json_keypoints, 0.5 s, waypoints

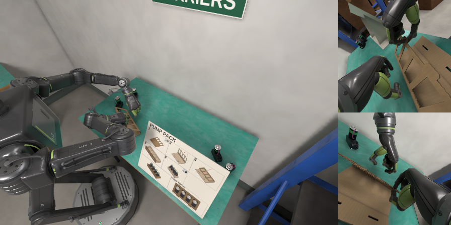R 387 67 896, 22 2 -98, 97 6 22, 0, tips 18 35 108, 20 51 104, 7 45 62, -10 43 56, -22 42 51. L 464 144 861, -8 -1 -100, -8 100 -1, 25, tips 16 -19 107, 16 -75 108, 6 -43 74, -10 -40 66, -22 -39 60. Base. Camera 374 -597 1675, 29 58 -76, 87 -49 -5
{"right": {"points": [360.9, 65.2, 1013.1, 377.4, 66.5, 893.8, 396.9, 67.8, 898.2], "thumb": [18.1, 35.0, 107.6], "index": [19.8, 50.6, 104.0], "middle": [6.6, 45.1, 62.4], "ring": [-10.3, 42.8, 55.8], "little": [-21.8, 41.7, 51.1]}, "left": {"points": [474.1, 145.8, 981.0, 462.3, 166.6, 861.3, 465.8, 122.0, 861.6], "thumb": [16.1, -19.4, 106.6], "index": [16.2, -75.0, 107.6], "middle": [6.0, -43.2, 74.3], "ring": [-9.6, -39.9, 65.6], "little": [-21.5, -38.7, 59.7]}, "base": [0.0, 0.0, 0.000]}

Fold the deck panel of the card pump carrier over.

{"right": {"points": [326.2, 63.6, 970.2, 369.0, 65.8, 857.7, 387.1, 66.2, 866.3], "thumb": [20.2, 56.0, 93.6], "index": [22.0, 37.8, 98.8], "middle": [6.6, 45.2, 62.4], "ring": [-10.4, 43.0, 55.4], "little": [-21.4, 41.7, 51.2]}, "left": {"points": [497.2, 117.1, 914.3, 461.0, 136.3, 799.3, 464.6, 91.5, 799.5], "thumb": [16.0, -19.4, 106.6], "index": [15.7, -75.2, 108.2], "middle": [6.2, -43.5, 73.5], "little": [-21.4, -38.7, 59.8]}, "base": [-0.1, 0.0, 0.000]}
